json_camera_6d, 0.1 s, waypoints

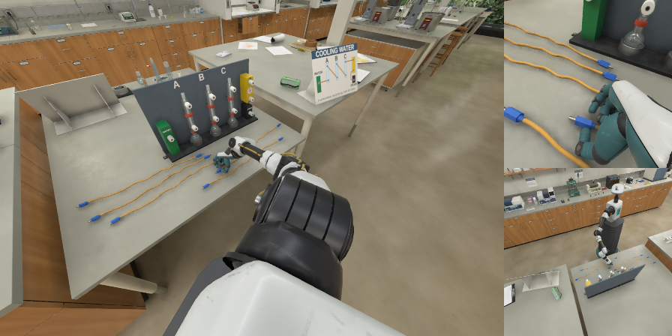R -175 11 907, -33 84 42, -75 -51 42, 15, tips 17 26 107, 17 68 108, 6 44 74, -10 41 66, -22 39 60. Base. Head -64 49. Camera 709, 2 -65 -76
{"arm": {"position": [-0.175, 0.011, 0.907], "rotation": [-0.565, 0.179, -0.806, -0.755, -0.506, 0.417], "gripper": 0.015, "thumb": [0.017, 0.026, 0.107], "index": [0.017, 0.068, 0.108], "middle": [0.006, 0.044, 0.074], "ring": [-0.010, 0.041, 0.066], "little": [-0.022, 0.039, 0.060]}, "base": [0.000, 0.000, 0.000], "head": [-1.118, 0.849]}

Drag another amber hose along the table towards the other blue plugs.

{"arm": {"position": [-0.177, 0.022, 0.916], "rotation": [-0.565, 0.181, -0.805, -0.755, -0.507, 0.416], "gripper": 0.015, "thumb": [0.017, 0.025, 0.107], "index": [0.017, 0.069, 0.107], "middle": [0.006, 0.044, 0.074], "ring": [-0.010, 0.041, 0.066], "little": [-0.021, 0.039, 0.058]}, "base": [0.000, 0.000, 0.000], "head": [-1.106, 0.844]}
